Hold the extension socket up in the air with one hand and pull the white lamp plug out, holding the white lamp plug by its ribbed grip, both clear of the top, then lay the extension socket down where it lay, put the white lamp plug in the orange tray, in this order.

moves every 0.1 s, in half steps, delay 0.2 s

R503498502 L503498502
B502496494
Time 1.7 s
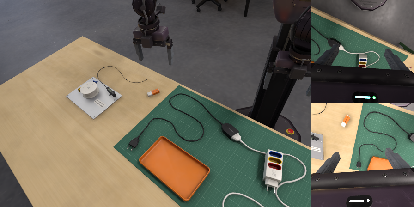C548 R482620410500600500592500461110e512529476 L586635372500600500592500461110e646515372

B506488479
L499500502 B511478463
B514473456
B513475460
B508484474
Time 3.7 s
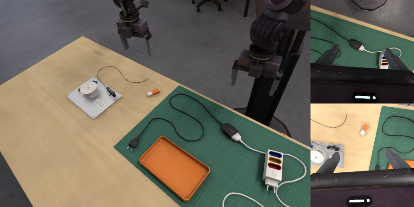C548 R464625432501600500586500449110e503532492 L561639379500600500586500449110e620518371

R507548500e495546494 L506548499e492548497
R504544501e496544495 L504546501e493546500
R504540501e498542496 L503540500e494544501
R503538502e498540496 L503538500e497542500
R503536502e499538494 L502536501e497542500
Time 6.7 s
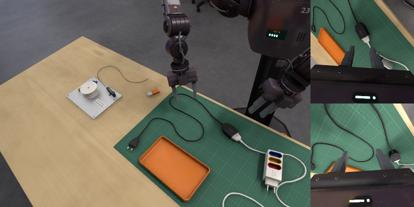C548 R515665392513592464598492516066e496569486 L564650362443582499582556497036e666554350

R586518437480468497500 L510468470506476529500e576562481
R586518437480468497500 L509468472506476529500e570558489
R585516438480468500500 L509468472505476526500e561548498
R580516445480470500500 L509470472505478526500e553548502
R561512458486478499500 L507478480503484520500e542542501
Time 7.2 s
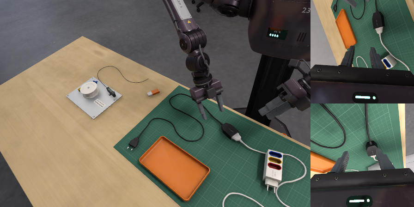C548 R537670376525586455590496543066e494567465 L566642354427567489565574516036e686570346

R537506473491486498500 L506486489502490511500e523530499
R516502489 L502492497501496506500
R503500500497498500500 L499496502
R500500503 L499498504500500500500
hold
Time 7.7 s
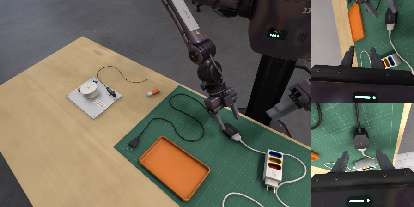C548 R546671369531582452584500554066e495568455 L567639351421559484555580523036e693576346

hold
L502500501
hold
hold
R499498504
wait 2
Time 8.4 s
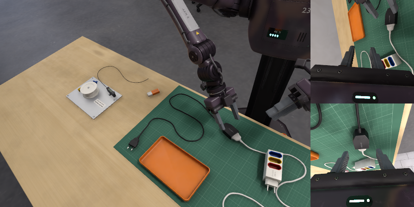C548 R546672369531582452584500554066e495568455 L567639351421559484555580523036e693576346

hold
R503508500
R504520495
R506534492
R507546490
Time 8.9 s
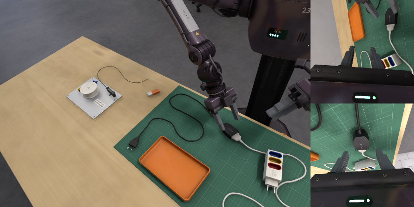C548 R546674369531582452584500554066e495569453 L567639351421559484555580523036e693576346

R506538492
R502524497
R502510501
hold
hold
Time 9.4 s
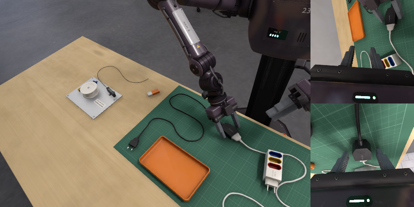C548 R547682367531582452584500554066e494574447 L567639351421559484555580523036e693576346

R502500501500500500460
R500500500500500500460
R500498500500500500460
hold
R500498503500500500460
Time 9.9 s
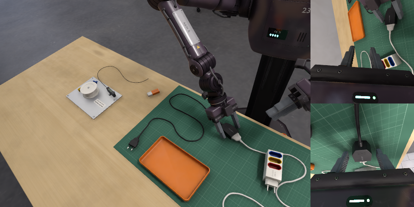C548 R547683367531582452584500554053e494574446 L567639351421559484555580523036e693576346

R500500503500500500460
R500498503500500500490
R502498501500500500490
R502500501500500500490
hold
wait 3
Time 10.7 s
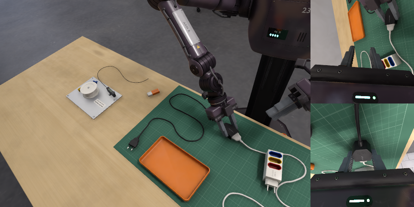C548 R547682367531582452584500554042e494574446 L567639351421559484555580523036e693576346

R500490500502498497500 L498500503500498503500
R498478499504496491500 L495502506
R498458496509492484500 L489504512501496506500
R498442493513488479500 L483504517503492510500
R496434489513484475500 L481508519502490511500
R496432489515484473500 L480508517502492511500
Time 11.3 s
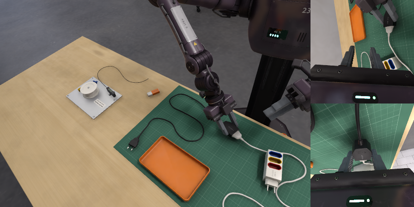C548 R547674365543581460580487559043e495571450 L564640353419556481551582526036e690577344

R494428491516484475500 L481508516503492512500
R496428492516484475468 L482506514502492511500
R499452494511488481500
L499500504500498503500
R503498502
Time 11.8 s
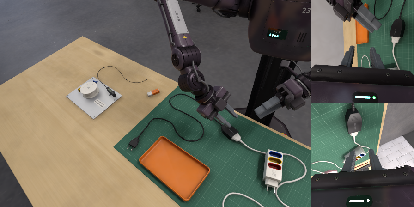C548 R545657363565573478565462565032e496569450 L559642356416549477541586531036e683579341

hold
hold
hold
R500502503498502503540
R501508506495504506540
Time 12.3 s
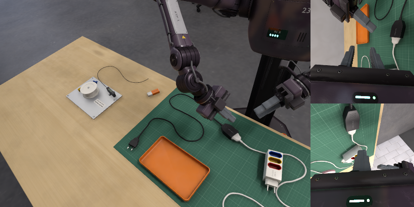C548 R545657363565572478565461566000e496569450 L560642356416548476540586531036e683580341

R501516508494506511540
R503522512492508514540
R503524512490508517540
R502524511489510519540
R502526511487510521540
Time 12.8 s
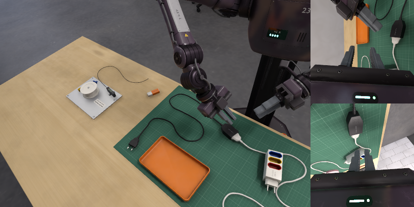C548 R545662365556577470572473564025e495568453 L560642356416548476540586531036e683580341

R502526514489510519500
R502526514489510519500
R502528511489510519500
R502534507491508513500
R505540504493504510500
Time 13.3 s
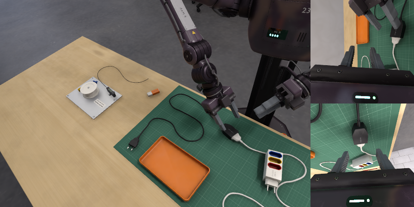C548 R546669368537582456581494558065e495568455 L560642356416548476540586531036e683580341

R507544498
R506546495499502502500
R506536495
R504522498
hold
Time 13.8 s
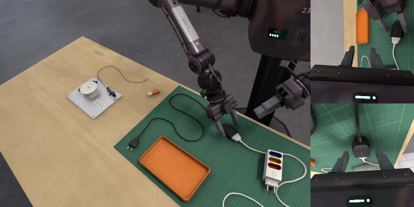C548 R547681367532582453583500556065e494573447 L560642356416548476540586531036e683580341

hold
R502498501500500500460
R502500501500500500460
R502500501500500500460
hold
hold
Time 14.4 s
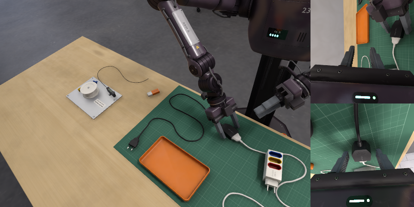C548 R547683366532582453583500556065e494574447 L560642356416548476540586531036e683580341

R500498503500500500460
R500498503500500500490
R502498501500500500490
R502498501499500502490
hold
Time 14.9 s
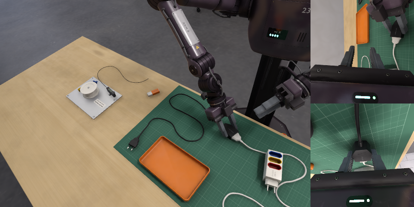C548 R547682366532582453583500556042e494574447 L560642356416548476540586531036e683580341

R502498501500500500500
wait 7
R502498501
hold
hold
R502488501502498497500
R501476498506494492500
R496460495509490484500 L500498503500498500500
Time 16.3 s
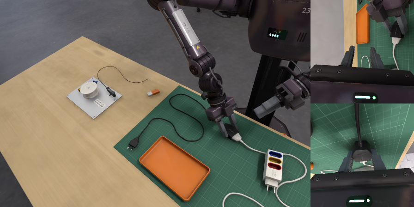C548 R547682366532582453583499556042e495574447 L560642356416548476540586531036e683580341

R496444492513488479500
R497434490515484476500 L498500503499498502500
R497430490516484475500 L499500504499496502500
R496428489517484473500 L500500503
R494428491516484475500 L500498503502498501500
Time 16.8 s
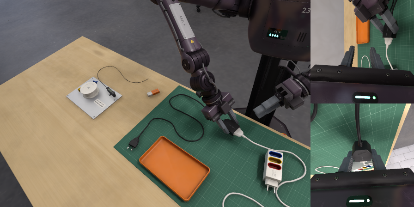C548 R546668364551579467574479564042e495570450 L559642356416548474539586532036e682580340

R496432492515484473500
R498438493513484475500 L500500503
R498454496510488483500
R498470499507494490500
R502484501
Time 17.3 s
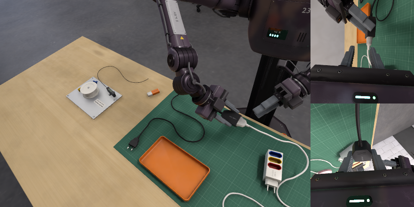C548 R544650361572568487556454568042e496569447 L559642357416547474538586533036e681580340

R503494502501498498500
hold
L502498501
hold
R500500503
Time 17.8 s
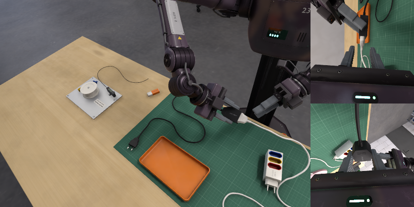C548 R544648361575566490553450568042e497569446 L559642357416547474538586533036e681580340

L502498504
R500500503 L502496504
hold
R502500501
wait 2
L494504501
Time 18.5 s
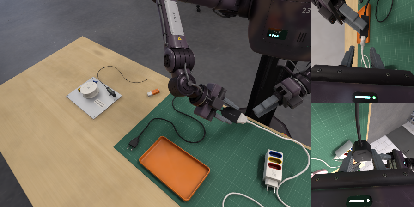C548 R544648361575566490553450568042e497569446 L559642357416547474538586533036e681580340

L485510497
L472518491500498500500
L461524489
L466520492
R500498503 L478512496
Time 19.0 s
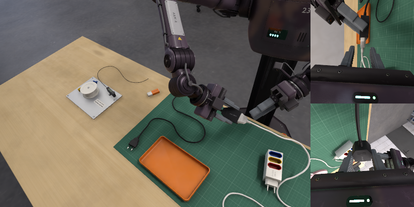C548 R544648361575566490553450568042e497569446 L554645355416548473538586533036e673581338

L493504500
hold
hold
L502498501500500500464
hold
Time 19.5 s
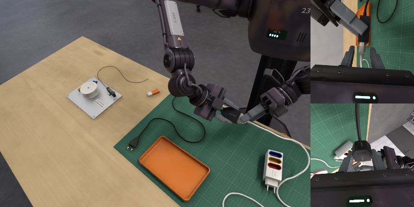C548 R544648361575566490553450568042e496569446 L550648354416547473538586533036e670582337

hold
hold
hold
hold
hold
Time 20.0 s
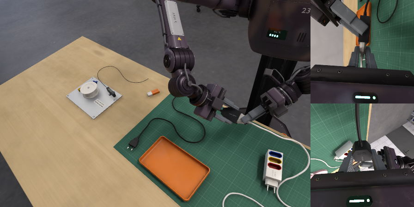C548 R544648361575566490553450568042e497569446 L550648354416548473538586533012e670582337

hold
L504500501
L508498496
L513498492
L519498487
L525498479498498499500
L532496474
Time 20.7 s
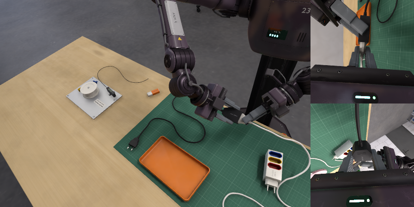C548 R545648361575565490553450569042e496570446 L551648353416547474538586533013e672582337

L539496467
L539494471e551500515
L528494479
L518496486
L509498494
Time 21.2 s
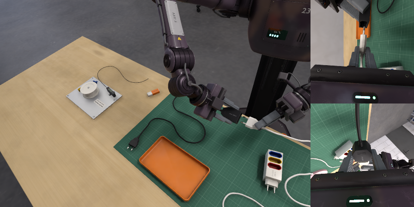C548 R544648361575566490553450569042e496570446 L559647346416548473538586533012e685583340

hold
hold
hold
hold
hold
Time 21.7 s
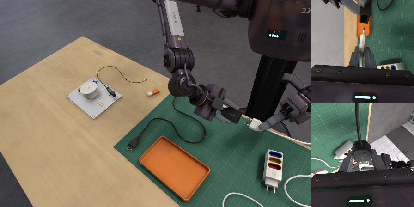C548 R544648361575566490553450569042e497570446 L560647345416548473538586533012e686583341

hold
R502508504498504503500 L494490495501500498500
R504518505494506508500 L483478490504500495500
R504534508491510516500 L466458482504498491500
R506548512487514521500 L455444474507498488500
R506556512485516524500 L448436469508498486500
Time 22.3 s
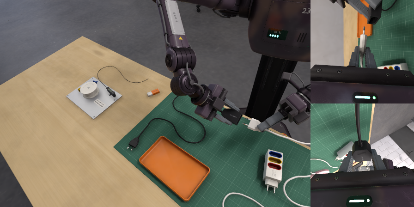C548 R545653362570570484559456568042e496569448 L556642342418551473541584535012e682578341

R506560512484518525500 L444434468507498483500
R508560513483518527500 L441442472507498483500e424448509
R507560515483518527500 L437460478508498486500e418460509
R505558514484518525500 L431492489508498486500
R506556512486516522500 L425522497508498486500
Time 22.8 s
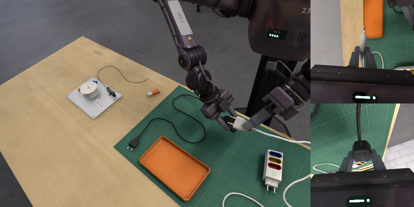C548 R547671365544580460579486560042e495570452 L537627334428566477553573543012e663565343

R504548508490512517500 L420542503508498486500
R502538507493508512500 L420550508508498486500
R504522505497504508500 L420552511508498486500
R503510502498502503524 L421552509506498485500
R503504502 L424550509508498486500
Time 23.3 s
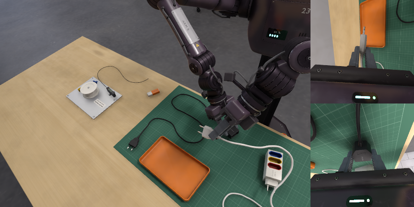C548 R547682367531582452584500554042e494574447 L517638335438577482562561549012e633567346

L432544507507498488500
L452532504503498492500
L473518503501500496500
L492508501501500498500
hold
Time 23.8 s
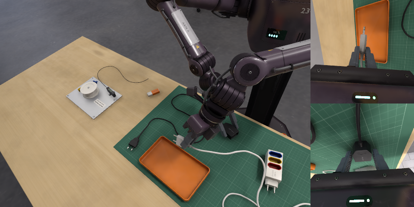C548 R547683367531582451585500553064e494575447 L500649336447584485567552553012e611576356

R503498500 L504498501
hold
hold
hold
hold
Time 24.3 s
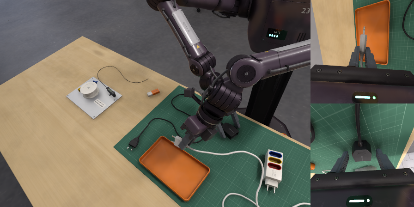C548 R547682367531582451585500553066e494575447 L500649336447584486567551554012e611576356

hold
hold
hold
R503496500 L506498499
R504496498
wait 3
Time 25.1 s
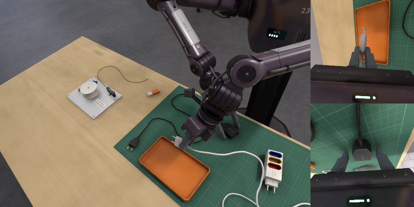C548 R547682366531582451585500553066e494574447 L500649336447584486567551554012e611576356

R502482504 L502512501
R500460507500500500525 L498530499
R490438520 L494554501
R478426536 L490572500
R468424553 L490580500
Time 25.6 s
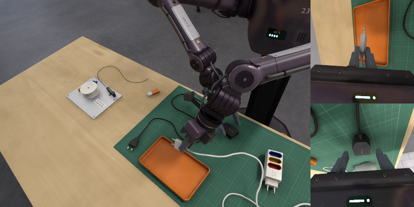C548 R546674368530582451585500553069e494570454 L499657336447584486567551554012e609580356

R463430560 L490580500
R473446547 L494570501
R485466531 L497554500500500500500
R494484515 L501532498
L504516498
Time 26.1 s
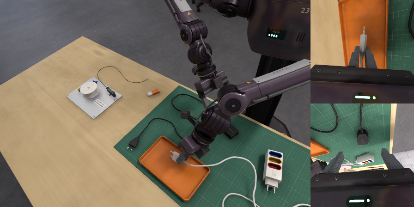C548 R538658381531581451585500553091e494570481 L495677336448584486567551554012e603594359

hold
hold
R503498502 L503498502
hold
hold
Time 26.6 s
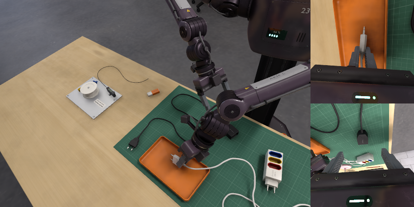C548 R538658382531582451585500553091e495570482 L496679335448584486567551554012e603595359

hold
L504498501500500500520
hold
hold
hold
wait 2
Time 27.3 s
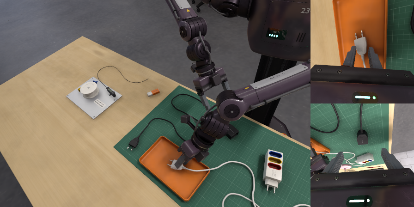C548 R538658382531582451585500553091e495570482 L496680335448584486567551554032e603595359

L506494502
L509486504
L516470505500500500538
L524452505
L524432505
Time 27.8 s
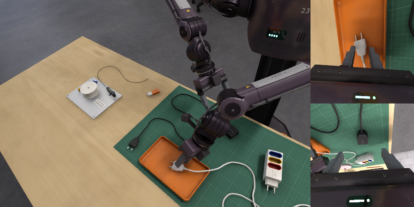C548 R538658382531582451585500553091e495570482 L497676336448584486567551554032e605592357

L521416505
L516408505
L512408504
L509422504
L509446502
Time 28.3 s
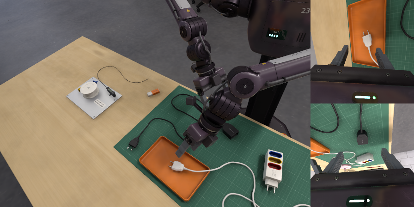C548 R538658382531582451585500553091e495570482 L501654337448584486567551554070e612578355

L506472502
L503488502
hold
hold
hold
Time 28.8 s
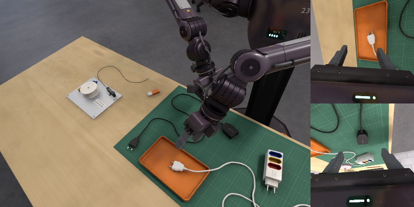C548 R538658381531582451585500553091e495570482 L502646337448584486567551554070e613574355

hold
hold
hold
hold
hold
